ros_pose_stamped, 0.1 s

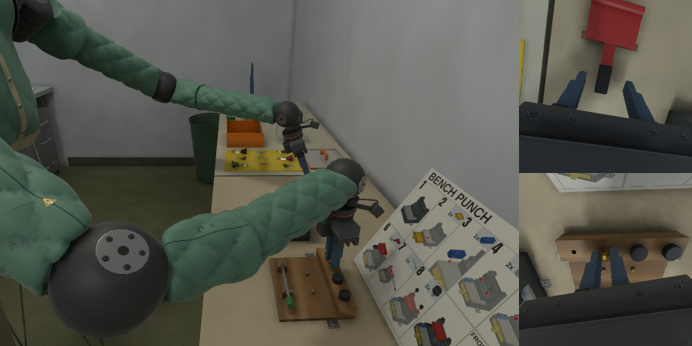R 865 27 840, 0 0 -100, 32 -95 0, 15. L 835 502 869, 37 5 -93, 12 -99 0, 57. Base. Camera 700 -637 1349, -2 91 -41, 100 4 3
right_pose: {position: {x: 0.8647, y: 0.0270, z: 0.8396}, orientation: {x: 0.987, y: 0.162, z: 0.002, w: 0.000}}
right_gripper: {position: 0.0145}
left_pose: {position: {x: 0.8349, y: 0.5016, z: 0.8690}, orientation: {x: -0.981, y: -0.057, z: -0.187, w: 0.013}}
left_gripper: {position: 0.0568}
base: {forward: 0.0000, left: 0.0000, turn_left: 0.000}

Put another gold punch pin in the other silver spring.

right_pose: {position: {x: 0.8649, y: 0.0271, z: 0.8428}, orientation: {x: 0.987, y: 0.162, z: 0.002, w: 0.000}}
right_gripper: {position: 0.0000}
left_pose: {position: {x: 0.8348, y: 0.5016, z: 0.8693}, orientation: {x: -0.981, y: -0.057, z: -0.187, w: 0.013}}
